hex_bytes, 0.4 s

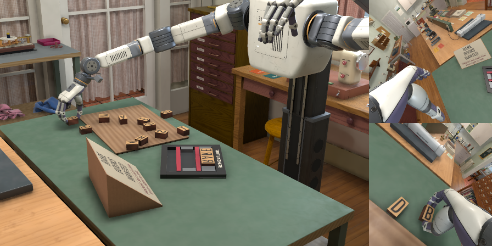R -447 701 1794, 0 100 0, -79 0 -62, 40, tips 15 19 124, 24 75 125, 7 75 125, -10 40 63, -21 39 57. L 244 244 1220, 0 100 0, 80 0 60, 96, tips 15 12 123, 21 -106 124, 4 -106 125, -13 -107 122, -28 -104 102. Base. Camera 744, 0 37 93, 100 -1 0

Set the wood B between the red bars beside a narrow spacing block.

8007FC768800800800BB780A7EE80980080080080080080080180B7E38018117DD800800800800800800000800800800800800800800800800800800800800800800800800800
